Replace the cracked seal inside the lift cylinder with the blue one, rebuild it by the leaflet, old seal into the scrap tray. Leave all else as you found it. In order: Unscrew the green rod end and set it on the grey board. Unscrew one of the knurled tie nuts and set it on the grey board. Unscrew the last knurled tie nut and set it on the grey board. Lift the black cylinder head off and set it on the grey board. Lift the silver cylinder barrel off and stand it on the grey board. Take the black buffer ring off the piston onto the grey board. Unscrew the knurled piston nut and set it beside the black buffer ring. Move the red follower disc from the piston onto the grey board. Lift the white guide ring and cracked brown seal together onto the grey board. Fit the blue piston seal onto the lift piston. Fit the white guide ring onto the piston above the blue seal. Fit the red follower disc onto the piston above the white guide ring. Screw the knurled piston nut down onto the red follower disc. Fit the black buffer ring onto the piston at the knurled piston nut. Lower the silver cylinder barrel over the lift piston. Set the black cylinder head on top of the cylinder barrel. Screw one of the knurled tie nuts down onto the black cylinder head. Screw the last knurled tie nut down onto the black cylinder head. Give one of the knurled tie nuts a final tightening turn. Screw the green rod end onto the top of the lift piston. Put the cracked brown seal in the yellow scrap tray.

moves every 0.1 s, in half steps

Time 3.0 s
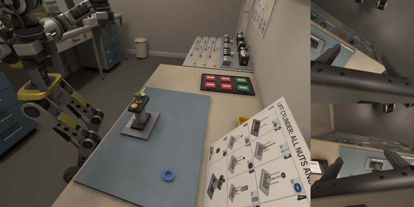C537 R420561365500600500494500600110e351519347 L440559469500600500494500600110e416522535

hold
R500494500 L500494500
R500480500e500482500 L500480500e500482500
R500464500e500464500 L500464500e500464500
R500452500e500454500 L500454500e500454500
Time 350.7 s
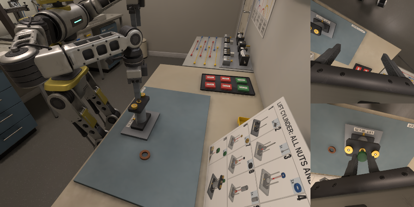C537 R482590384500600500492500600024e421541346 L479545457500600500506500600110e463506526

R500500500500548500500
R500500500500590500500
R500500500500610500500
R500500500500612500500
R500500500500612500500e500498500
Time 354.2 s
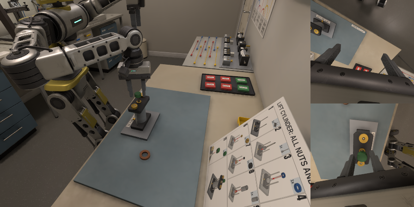C537 R482590384500600500400500491038e421542347 L479545457500600500506500600110e463506526

R500498500500390500500
R498500500500388500500
R500500500500386500500
R500500500500386500500
R500500500500388500500
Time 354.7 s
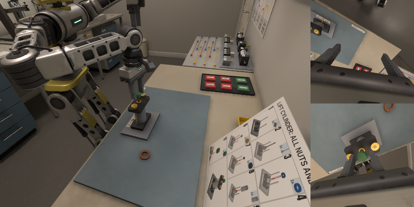C537 R482590384500600500448500414038e421542347 L479545457500600500506500600110e463506525

R500500500500388500500
R500500500500388500500
R500500500500388500500
R500500500500386500500e502490500
R500500500500386500500
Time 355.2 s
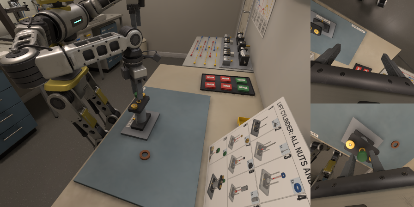C537 R482590384500600500557500418038e421542346 L479545457500600500506500600110e463506525

R500498500502388500500
R500500500502388500500
R500500500500388500500
R500500500500388500500
R500500500500386500500
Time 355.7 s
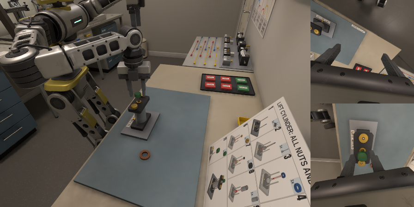C537 R482590384500600500600500496038e421541346 L479545457500600500506500600110e463506525

R500500500500386500500
R500500500500388500500
R500500500500388500500
R500500500500388500500e502492500
R500500500500386500500
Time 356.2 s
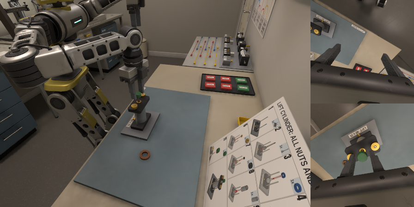C537 R482590384500600500554500584038e421541346 L479545457500600500506500600110e463506526

R500500500500386500500
R500500500500410500500
R500500500500452500500
R500500500500484500462
hold
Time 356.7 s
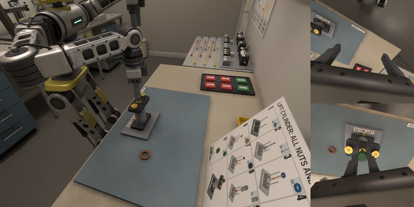C537 R482590384500600500492500600025e421541346 L479545457500600500506500600110e463506525

hold
hold
R500500500500526500500
R500500500500570500500
R500500500500602500500
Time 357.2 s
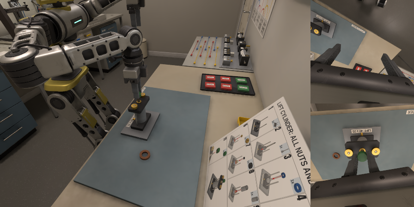C537 R482590384500600500526500597025e421541346 L479545457500600500506500600110e463506525

R500500500500612500500
R500500500500612500500
R500500500500612500500e500496500
R500500500500614500500
R500500498500614500500
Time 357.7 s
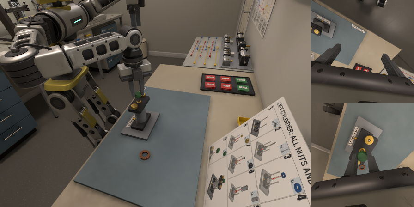C537 R482590384500600500596500527025e421541346 L479545457500600500506500600110e463506526

R500500498500614502500
R500500500500614502500
R498500500500614500500
R498500500500614500500
R498500500500614502500e502496500
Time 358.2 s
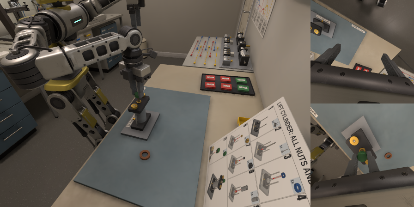C537 R482590384500600500571500430025e421542346 L479545457500600500506500600110e463506526

R500500500500614502500
R498500500500614500500
R498500500500612500500
R498500500500612502500
R498500500500614502500
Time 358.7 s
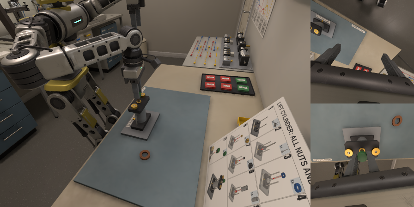C537 R482590384500600500475500403025e421542347 L479545457500600500506500600110e463506526

R500500500500614500500
R500500500500614500500e500498500
R500500500500614500500
R500500500500614500500
R500500500500612500500
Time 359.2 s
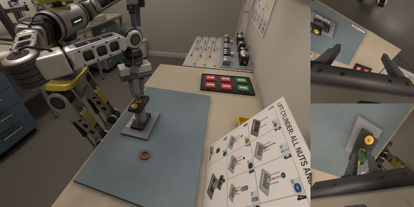C537 R482590384500600500404500474025e421542347 L479545457500600500506500600110e463506526

R500500500500612500500
R500500500500588500500
R500500500500544500500
R500500500500512500500
R500500500500502500500
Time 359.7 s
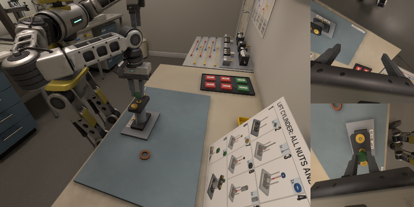C537 R482590384500600500403500524025e421543347 L479545457500600500506500600110e463506526

hold
hold
R500500500500500500514
hold
hold
hold
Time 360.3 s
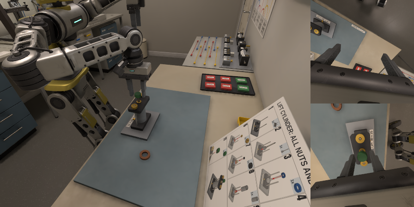C537 R482590384500600500403500524039e421543347 L479545457500600500506500600110e463506526

R500500500500474500500e498490498
R500500500500430500500
R500500500500400500500
R500500500500390500500
R500500500500388500500
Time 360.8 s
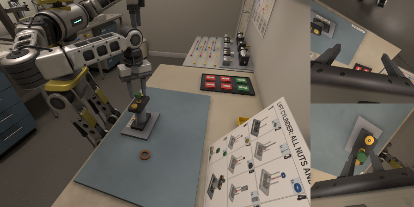C537 R482591384500600500412500452039e421542347 L479545457500600500506500600110e463506526

R500500500500386500500
R500500500500386500500
R500500500500388500500
R500500500502388500500
R500500500502386500500
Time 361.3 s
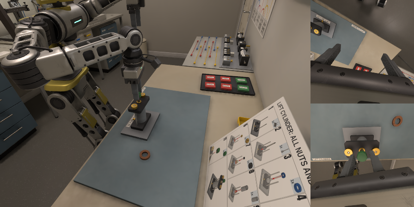C537 R482590384500600500487500401039e421542347 L479545457500600500506500600110e463506525

R500500500500386500500e496492497
R500500500500388500500
R500500500500388500500
R500500500500388500500
R500500500500388500500
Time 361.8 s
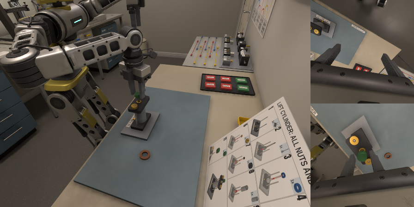C537 R482590384500600500585500447039e421542347 L479545457500600500506500600110e463506526

R500500500502386500500
R500500500502386500500
R500500500500388500500
R500500500500388500500
R500500500500388500500e502494500
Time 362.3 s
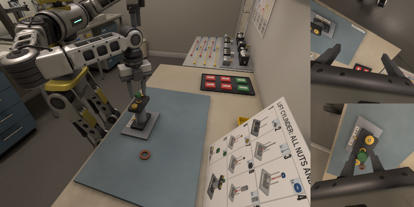C537 R482591384500600500593500537039e421542347 L479545457500600500506500600110e463506526

R500500500500388500500
R500500500500386500500
R500500500502386500500
R500500500502388500500
R500500500500412500500
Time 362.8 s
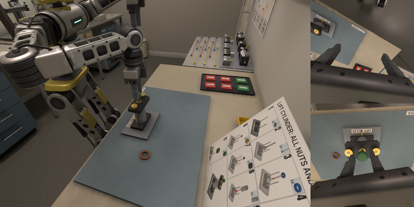C537 R482591384500600501515499599039e421541346 L479545457500600500506500600110e463506525

R500500500500452500500
R500500500500482500461
hold
hold
hold
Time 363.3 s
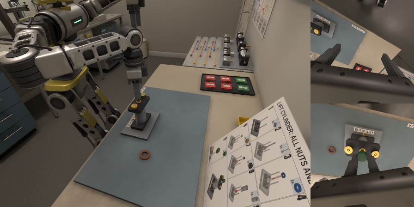C537 R482591384500600500492500600025e421541346 L479545457500600500506500600110e463506525

R500500500500526500500
R500500500500570500500
R500500500500602500500e500496500
R500500500500612500500
R500500500500614500500
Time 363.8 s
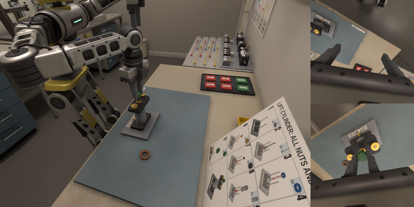C537 R482591384500600500562500578025e421541346 L479545457500600500506500600110e463506526

R500500500500614500500
R500500500500614500500
R500500500500614500500
R500500500500612500500e502494500
R500500500500612502500
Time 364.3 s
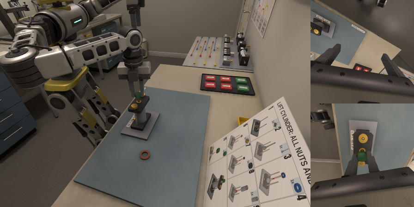C537 R482591384500600500599500485025e421541346 L479545457500600500506500600110e463506526

R500500500500614502500
R500500500500614500500
R498500500500614500500
R498500500500614500500
R500500500500614502500
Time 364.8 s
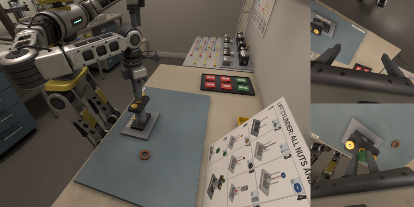C537 R482591384500600500536500407025e421542346 L479545457500600500506500600110e463506526

R500500500500614502500
R500500500500614500500
R500500500500612500500e500498500
R500500500500612500500
R500500500500614500500
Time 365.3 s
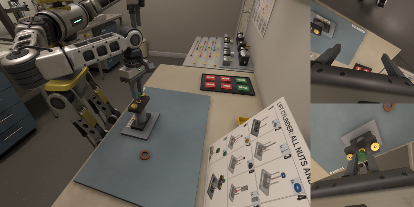C537 R482591384500600500438500421025e421542347 L479545457500600500506500600110e463506526

R500500500500616500500
R500500500500616500500
R500500500500616500500e502494500
R500500500500616500500
R500500498500592500500
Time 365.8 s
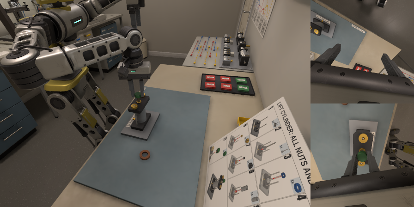C537 R482591384500600500401500512025e421542346 L479545457500600500506500600110e463506526

R500500500500546500500
hold
R500500500
hold
R500500500500504500514
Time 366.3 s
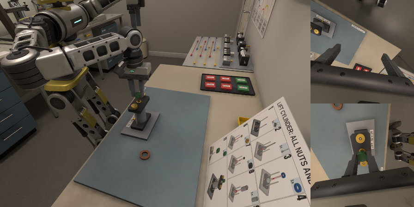C537 R482591384500600500403500522030e421542347 L479545457500600500506500600110e463506525

hold
hold
hold
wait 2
R500488500
R500472498
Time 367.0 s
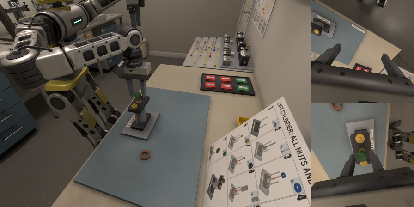C537 R482590384500600500403500524039e421542347 L479545457500600500506500600110e463506525

R500456490500496500500
R500450478496488501503
R503464454486468501500
R506482434477448502500
R507500422471438501500
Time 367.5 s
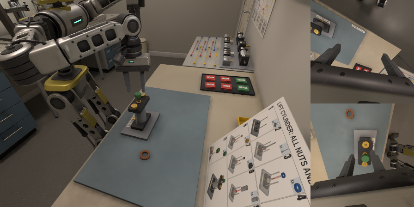C537 R483580375500600491400500502042e420539346 L479545457500600500506500600110e463506525

R508512422472436497503
R510522427473436493500
R511528431474434489500
R511536439474434485500
R512544447477436483504
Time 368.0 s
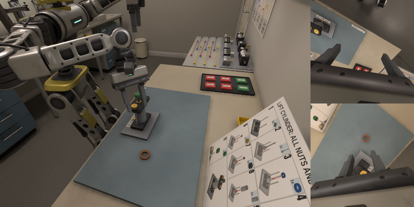C537 R485587355519594471417500445045e409539342 L479545457500600500506500600110e463506526

R513550454479436482500
R514558460482436478500
R512564468484436475500
R511570474489436473504
R510572479491434472500
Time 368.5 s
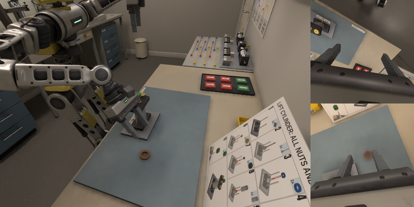C537 R489603345553582478462500408053e392539339 L479545457500600500506500600110e463506526

R510572481495438473500
R505570487497458481500
R502564490498478489500
R503550496
R500534498500498498500
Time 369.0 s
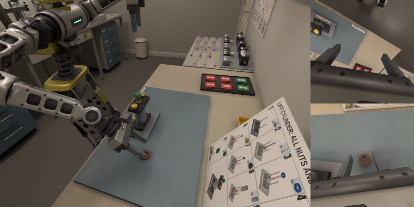C537 R490620342569572496495499400053e392541339 L479545457500600500506500600110e463506526

R500518500
hold
hold
hold
R500510498
R500520498
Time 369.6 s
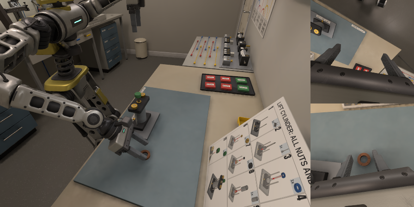C537 R490622342569572496495500400053e393542339 L479545457500600500506500600110e463506525

R500522500
R500518500
R500512500
R500504500
hold
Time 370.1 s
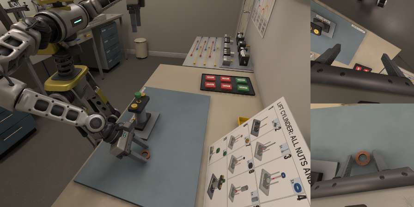C537 R490627342569572496495500400053e394544339 L479545457500600500506500600110e463506525

hold
hold
R500500500502500500460
R500500500502500500460
R500500500500500500460
hold
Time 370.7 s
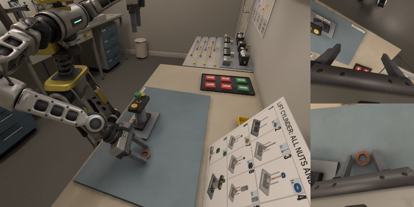C537 R490627342569572497495501400053e394544339 L479545457500600500506500600110e463506525

R500500500
R500500500500500500490
R500498500500500500490
R500486500500500500490
R500470500
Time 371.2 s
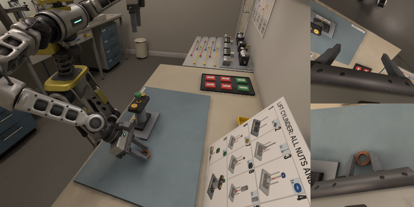C537 R490626342569572496495500400037e394543339 L479545457500600500506500600110e463506525

R504456501
R509446506500502500500
R519430510500504500500
R529420518500504500500
R542416526500506500500
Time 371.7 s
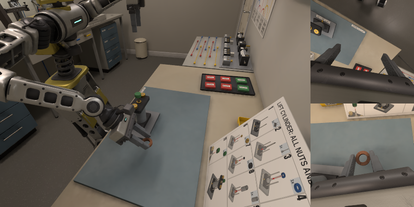C537 R493611343569572495493500400037e391539339 L479545457500600500506500600110e463506525

R555418533500506500500
R568428539500508500500e552504504
R575442545500508500500e570504509
R582458550500508500500
R586476553500506500500
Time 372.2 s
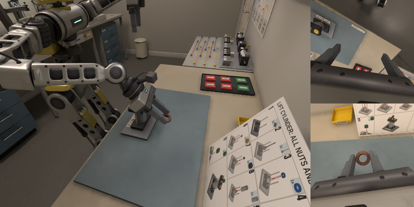C537 R512592355568572490486500401037e406541341 L479545457500600500506500600110e463506525

R590488553500506498500
R590494553500506498500
R589498555498508500500
R589502555498508500500
R586510553500506498500
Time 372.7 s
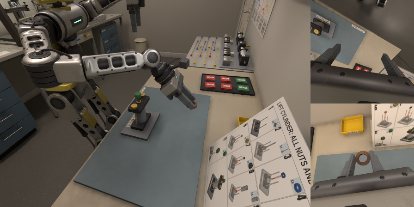C537 R534590368568572486480500402037e431545353 L479545457500600500506500600110e463506525

R575518547500506498500
R547528529
R520532512
R504524501
hold
